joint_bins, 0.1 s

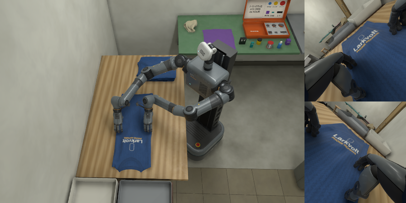R joints 48 47 -36 70 80 -61 -30, 707 -261 19, 2 1 -100, 69 73 2, 75, tips 17 1 123, 28 92 125, 6 92 125, -17 93 121. L joints 85 6 -90 76 60 -99 135, 554 -121 19, 1 2 -100, -69 -72 -2, 75, tips 17 -1 124, 28 -92 125, 6 -92 125, -17 -93 121. Torso joints 576. Base. Camera 1140 707 1758, -36 -46 -81, -74 67 -5

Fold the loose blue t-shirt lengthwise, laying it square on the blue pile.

128 128 128 128 128 128 128 171 128 130 128 128 126 128 128 126 128 128 126 128 128 128 128 128 128 128 128 175 128 126 128 128 130 128 128 130 128 128 130 128 128 128 128 128
